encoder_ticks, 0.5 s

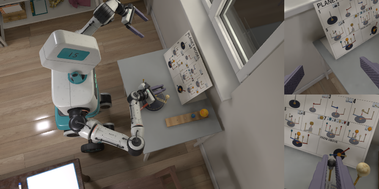R joints 92 32 -109 120 19 -60 -85, 548 -9 174, 78 36 -52, 39 -92 -5, 17. L joints 143 -2 126 119 -86 -69 54, 481 401 266, 69 -27 -68, -33 -94 4, 128. Torso joints 288. Base. Camera 296 -583 1646, 7 35 -93, 99 -14 3
3097,2409,805,3413,2270,1370,1080,17,3674,2026,3486,3396,1068,1265,2661,128,288,0,0,2048

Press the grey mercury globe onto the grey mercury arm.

3107,2408,807,3414,2288,1368,1072,32,3675,2026,3486,3397,1068,1265,2660,128,288,0,0,2048
